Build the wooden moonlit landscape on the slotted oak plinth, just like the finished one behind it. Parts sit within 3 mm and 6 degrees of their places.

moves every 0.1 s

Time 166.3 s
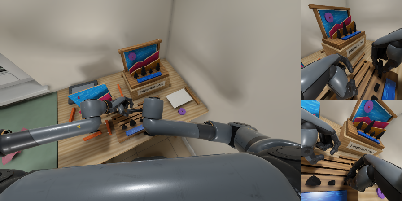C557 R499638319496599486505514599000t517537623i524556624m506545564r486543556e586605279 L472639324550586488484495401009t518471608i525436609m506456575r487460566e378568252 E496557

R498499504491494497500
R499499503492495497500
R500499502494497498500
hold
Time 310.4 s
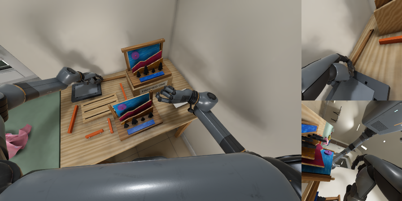C557 R514605334426509567436458435030t517515608i527578609m506544575r487540567e595611238 L403652383502600502473503404000t535423594i529393622m506459565r487462559e391561283 E496557

L509477499i500497499
L513476499
L514479499i500497499
L512484499
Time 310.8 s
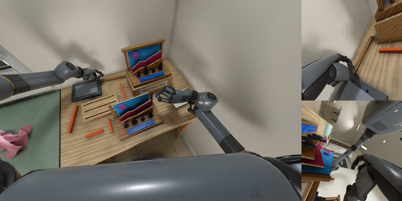C557 R514605334426509567436458435030t517515608i527578609m506544575r487540567e595611238 L408642383502600502473503404000t535423594i529391621m506459565r487462559e389551283 E496557

L509489499
L506494499
L503497500
hold
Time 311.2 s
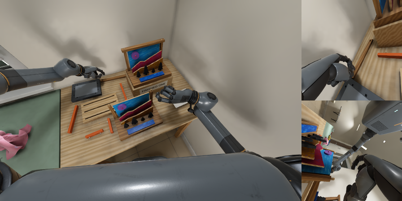C557 R514605334426509567436458435030t517515608i527578609m506544575r487540567e595611238 L411639382502600502473503404000t535423594i529390621m506459565r487462559e389548283 E496557

hold
hold
Lt500502503
Lt499515515i500501501m500500501r500500501
Lt493544530i499503502m500499505r500499503
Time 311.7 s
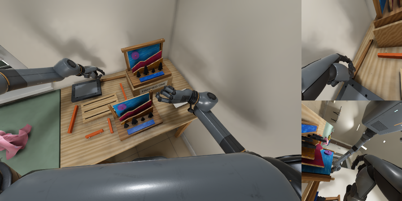C557 R514605334426509567436458435030t517515608i527578609m506544575r487540567e595611238 L411639382502600502473503404000t535430603i529390621m506459565r487462560e389548283 E496557

Lt488571527i500504502m500499506r500499505
Lt486568515i500504502m500498508
Lt487551500m500497506r500498504
Lt492527495r500498503
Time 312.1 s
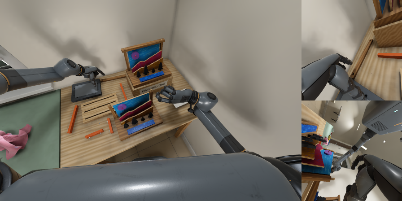C557 R514605334426509567436458435030t517515608i527578609m506544575r487540567e595611238 L411639382502600502473503404063t520505624i529394624m506457574r487461565e389548283 E496557

hold
hold
L500500500501499497500t499492501i499505501
L500500501503498494500t499485501i499511501
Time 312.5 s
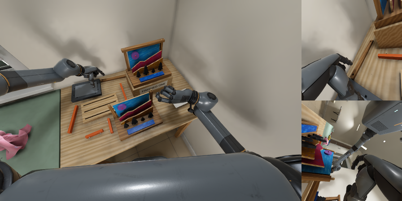C557 R513605334426509567436458435030t517515608i527578609m506544575r487540567e595611238 L411639382505600503474504404064t517508623i529398625m506456575r487459566e389548283 E496557

L498501501504498492500t500484498i499511501
L498501502506498490500t500487492i499512496
L498502502507497488500t500487485i499512491
L499503502508495487500t500489487i499513486
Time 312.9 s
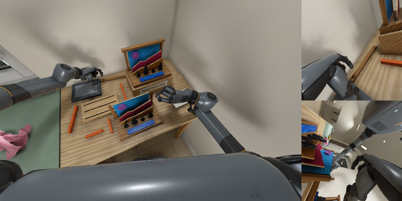C557 R514605334426509567436458435030t517515608i527578609m506544575r487540567e595611238 L411639384521597513480517404036t517488613i527416619m506456575r487459566e386558277 E496557

L501504503509494488500t500490492i499511488
L503506503510494489500t500490497i499510493
L505507504510492490500t500494499i499510497
L506508504509491491500t500496500i499506499
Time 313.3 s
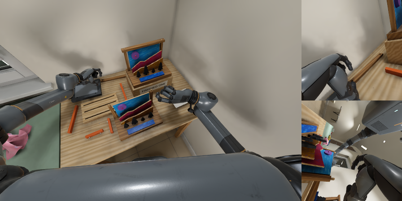C557 R514605334426509567436458435030t517515608i527578609m506544575r487540567e595611238 L412641385533591527492531405020t517478608i526428609m506456575r487459566e386573268 E496557

L510510506509489494500i499505500
L514511508508487496500i500502500
L519511510506486499500t500499500
L523511513502485502500t500501499i500502499
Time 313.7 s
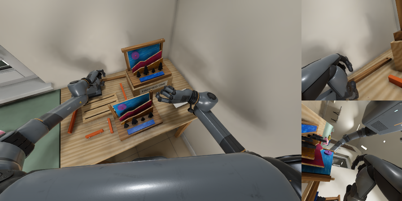C557 R514605334426509567436458435030t517515608i527578609m506544575r487540567e595611238 L418646390530585543514541410016t517476608i526432609m506456575r487459566e393590263 E496557

L527509517498485503500t501497498i500505498m500500498r500500499
L530506520494487503500t500500499i500501500m500501500r500501500e513495528
L528504519490489503500t500496499i500502499m500500499r500500499e510482536
L522502519488491502500t499500501i500497501m500500501r500500501e511478537
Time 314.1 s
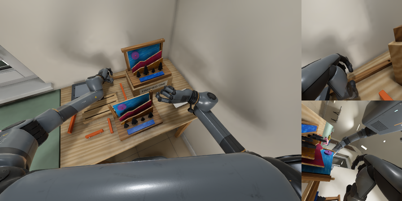C557 R514605334426509567436458435030t517515608i527578609m506544575r487540567e595611238 L429649397520589540528534410013t518475607i526435608m506456574r487460566e400590273 E496557

L519502517487493499500t500500501e514479535
L515502515486494496500
L510502513486495494500
L507504510487496493500
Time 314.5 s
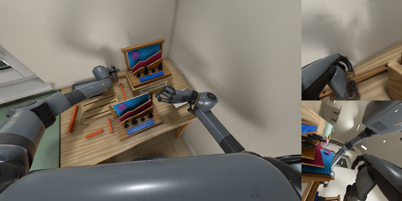C557 R513605334426509567436458435030t517515608i527578609m506544575r487540567e595611238 L436651404523595521538511408014t517475608i526432609m506456575r487460567e406582287 E496557

L503505507489497493500
L501505504492498493500
L499505501494498494500
L498504500496498495500
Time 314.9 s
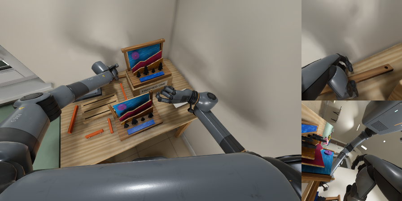C557 R514605334426509567436458435030t517515608i527578609m506544575r487540567e595611238 L437654405532594511541496409014t517475608i526432609m506456575r487460567e411579293 E496557

hold
hold
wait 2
L500501500
L501504500
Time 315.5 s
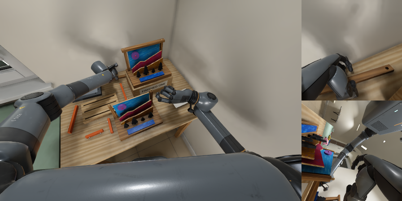C557 R514605334426509567436458435030t517515608i527578609m506544575r487540567e595611238 L437654405533594510542495409014t517475608i526432609m506456575r487460567e412579293 E496557

L501506500
L500506500500500501500
L500505500
L500504500
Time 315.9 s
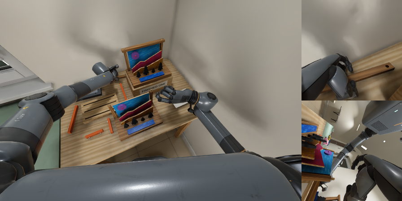C557 R514605334426509567436458435030t517515608i527578609m506544575r487540567e595611238 L437656405533594510542495409014t517475608i526432609m506456575r487460567e413580294 E496557

L500504500
L500505500
L500505500
L500505500
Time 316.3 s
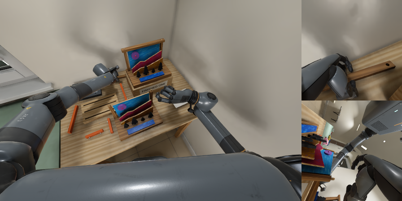C557 R514605334426509567436458435030t517515608i527578609m506544575r487540567e595611238 L437658405533594510542495409014t517475608i526432609m506456575r487460567e415581294 E496557

L500505500
L500500500
hold
L500500500
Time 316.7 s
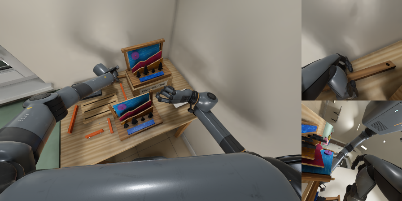C557 R513605334426509567436458435030t517515608i527578609m506544575r487540567e595611238 L437658405532594510542496409014t517475608i526432609m506456575r487460567e415581294 E496557

hold
hold
hold
L499500500t500495500i500505500
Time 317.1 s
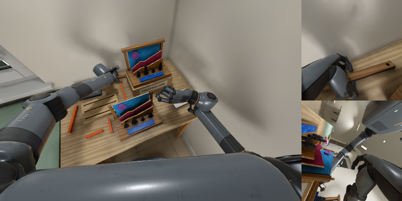C557 R514605334426509567436458435030t517515608i527578609m506544575r487540567e595611238 L437658405533594510542495409014t517475608i526432609m506456575r487460567e415581294 E496557

hold
Lt500497500i500505500
L500500500t500502500i500505500
Lt500500499i500502499
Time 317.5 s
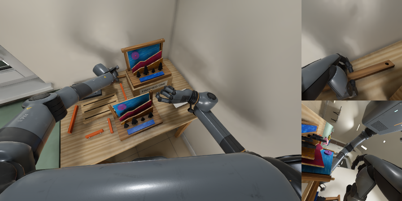C557 R514605334426509567436458435030t517515608i527578609m506544575r487540567e595611238 L437658405533594510542495409010t517473608i525438609m506456575r487460567e415581294 E496557

Lt501496498i500504498m500500497r500500497
Lt501491496i500506496
Lt501491497m500500497r500500497
L500497500t501491497i500508496m500500497r500500497
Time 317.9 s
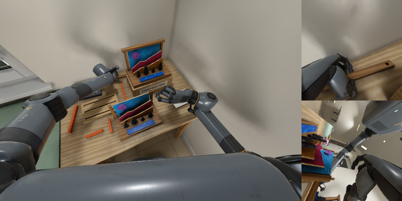C557 R514605334426509567436458435030t517515608i527578609m506544575r487540567e595611238 L437658405533594510542495409008t517471607i525438608m506456572r487459564e415581294 E496557

L500493500m500500497r500500497
L500487500m500500497r500500497
L501481500m500500497r500500497
L497474498502499499500i499509496m500500497
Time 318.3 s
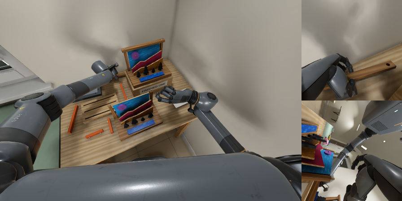C557 R514605334426509567436458435030t517515608i527578609m506544575r487540567e595611238 L437652405533594511542496409007t517471607i525438608m506456568r487459560e412579293 E496557

L489468493505498499500m500500497r500499497
L481465487507495501500
L475465481507492505500m500500497r500499498e466490475
L475464476505494506500e466484475
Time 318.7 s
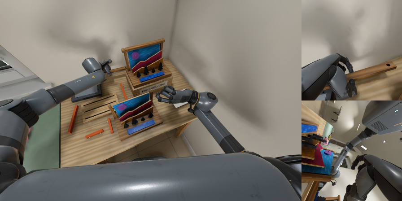C557 R514605334426509567436458435030t517515608i527578609m506544575r487540567e595611238 L429638400528593521549505413007t517471607i525438609m506456565r487458558e398575284 E496557

L480463472500500506500
L485466470498504503500m500499499r500499499
L489472471499506500500
L493480474501504498500
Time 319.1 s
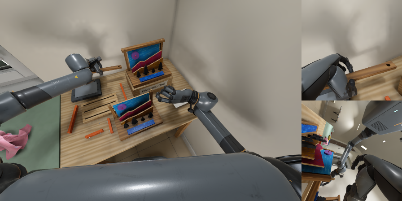C557 R514605334426509567437458435030t517515608i527578609m506544575r487540567e595611238 L421622386525594522545509411008t517471607i525438609m506455563r486457556e385565273 E496557

L496486481502502497500
L498494488501501497500
L500498495
hold
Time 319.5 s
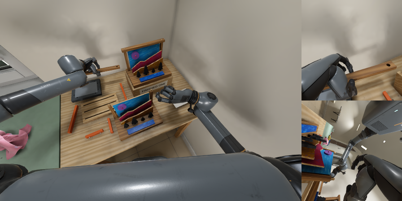C557 R514605334426509567436458435030t517515608i527578609m506544575r487540567e595611238 L421620382528593523545509411008t517471607i525438609m506455563r486457556e381562266 E496557

hold
hold
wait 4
L501499500 B496500499
B483500498
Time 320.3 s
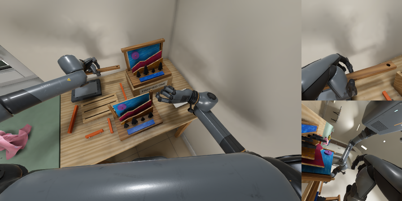C557 R514605333426509567436458435030t517515608i527578609m506544575r487540567e595611238 L421620382528593523544509411008t517471607i525438609m506455563r486457556e381562266 E496557

B467500496
B456500496
B455500496
B462500496
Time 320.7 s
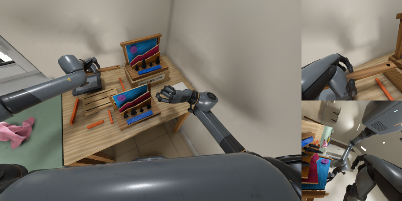C557 R513604334426508567437458435030t517515608i527578609m506544575r487540567e595611239 L421619383528593523544509411008t517471607i525438609m506455563r486457556e381562268 E496557

L499503503 B477500498
hold
hold
L500502503
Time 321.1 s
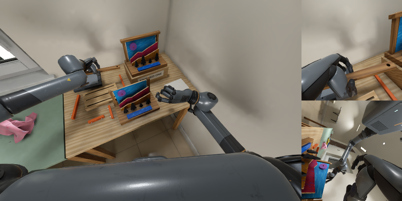C557 R514605333426509567436458435030t517515608i527578609m506544575r487540567e595611238 L421620382528593523544509411008t517471607i525438609m506455563r486457556e381562266 E496557

hold
hold
hold
hold
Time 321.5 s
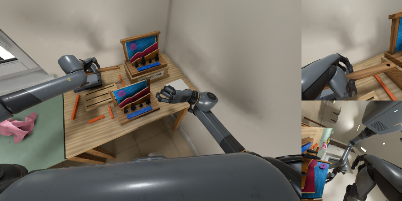C557 R513605334426508567436458435030t517515608i527578609m506544575r487540567e595611238 L421620382528593523544509411008t517471607i525438609m506455563r486457556e381562267 E496557

hold
hold
hold
L506496494502499498500
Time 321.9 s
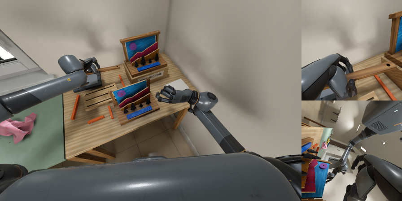C557 R514605334426509567436458435030t517515608i527578609m506544575r487540567e595611238 L421620382528593523544509411008t517471607i525438609m506455563r486457556e381562267 E496557

L513493488505499497500
L521491482507499498500
L527489478508500499500
L532488477508500501500
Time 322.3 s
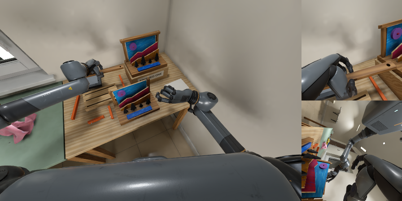C557 R514605334426509567436458435030t517515608i527578609m506544575r487540567e595611238 L430616375530590532546516413008t517471607i525438609m506455563r486457556e379564261 E496557

L536488477508500503500
L539488477509500504500e503513498
L539489478509499504500e506515503
L540490478509498504500e510521507
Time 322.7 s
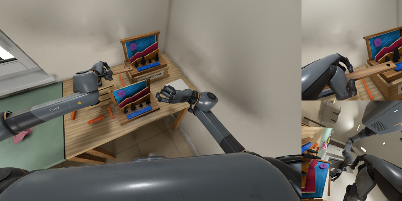C557 R514605334426509567436458435030t517515608i527578609m506544575r487540567e595611238 L446610366525586544545530416008t517471607i525438609m506455563r486457556e381570260 E496557

L540490478509497503500e514525510
L540492479509495503500e518528514
L540494479508494503500e524530517
L536499482507494503500e527529517
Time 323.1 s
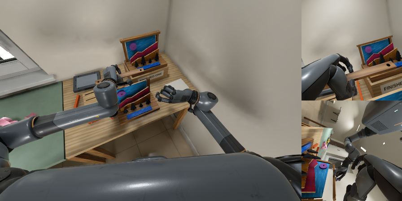C557 R514605334426509567436458435030t517515608i527578609m506544575r487540567e595611238 L461607358518581556549542423008t517471607i525438609m506455563r486457556e388582265 E496557

L530503486505494504500e527525517
L519507493503495504500
L510509497501497503500
L503507499t502492498i499510495
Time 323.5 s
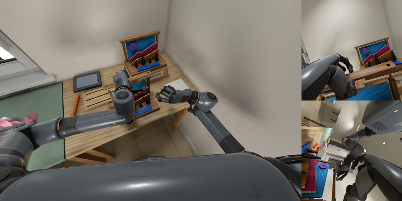C557 R513605334426509567436458435030t517515608i527578609m506544575r487540567e595611238 L472609353508578562552550431008t517471607i525438609m506455563r486457556e398590271 E496557

L500503500499500501500
hold
L500499500500500500500
L500500500
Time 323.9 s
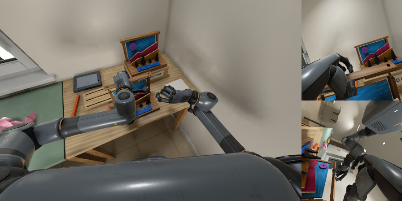C557 R514605334426509567436458435030t517515608i527578609m506544575r487540567e595611238 L472610353507578562552550431008t517471607i525439609m506455563r486457556e398591271 E496557

L500502499
L500504499499499500500
L500505500
L500506500
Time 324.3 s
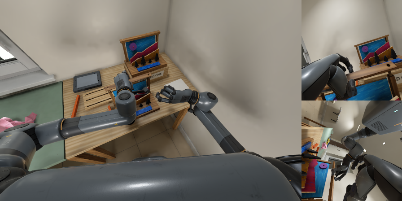C557 R514605334426509567436458435030t517515608i527578609m506544575r487540567e595611238 L472611353507579561553549431008t517471607i525439609m506455563r486457556e399591271 E496557

L500506500
L500504500
L500503500
L500503500
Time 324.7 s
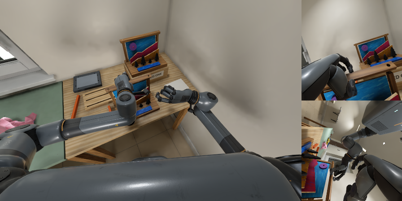C557 R514605334426509567436458435030t517515608i527578609m506544575r487540567e595611238 L472614353507579561553549431008t517471607i525439609m506455563r486457556e399592270 E496557

L500503500
L500502500495500498500
L499501500490500496500e498497502
L499500501488500494500
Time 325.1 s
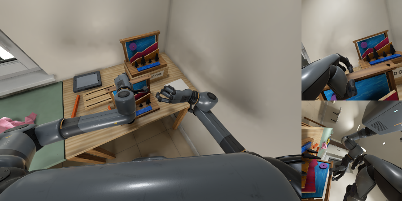C557 R514605334426509567436458435030t517515608i527578609m506544575r487540567e595611238 L472615353510584554554540426008t517471607i525439609m506455563r486457556e399592270 E496557

L500500501487500494500
L500501500487500494500
L500501501487500494500
L499502501487500494500e500496504
